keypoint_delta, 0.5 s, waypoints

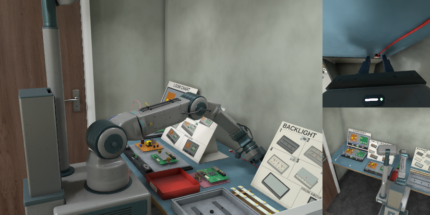R 488 594 1249, 54 67 -50, 68 0 74, 35. Base. Camera 1431, 0 23 97, 100 0 0

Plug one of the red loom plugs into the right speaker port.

R500495499524502528477502477 B500500500
